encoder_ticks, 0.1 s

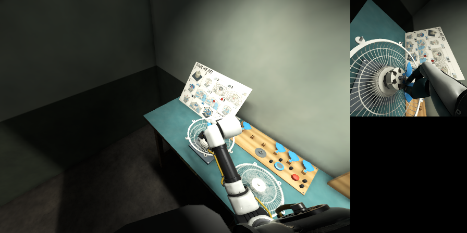R joints 3 14 114 -4 -80 2, 444 -350 117, 0 -28 -96, 100 -8 2, 0, tips 15 39 124, 17 54 126, 6 44 67, -10 41 60, -21 38 55. Torso joints 430. Base. Head -15 46. Camera 70 -25 708, 67 -18 -72, -26 -97 0
2087,2211,3347,2000,1133,2074,0,15,39,124,17,54,126,6,44,67,-10,41,60,-21,38,55,430,0,0,2048,1877,2571

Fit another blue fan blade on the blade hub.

2087,2211,3347,2000,1133,2074,0,15,39,124,16,55,126,6,44,67,-10,41,60,-20,38,55,430,0,0,2048,1878,2571
